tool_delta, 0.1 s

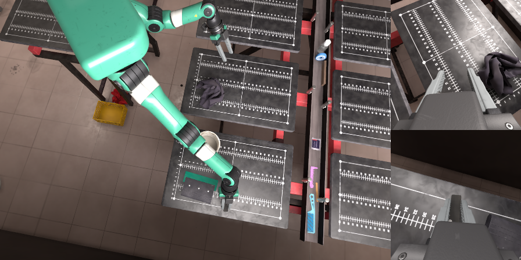R 141 1098 -75, 1 85 -53, -100 0 -2, 20. L 157 981 639, 43 83 -37, -58 -6 -81, 46. Base. Camera 1117, 0 97 25, 100 0 0

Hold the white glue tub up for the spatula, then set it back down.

R517485471503510503481 L502503500 B500500500
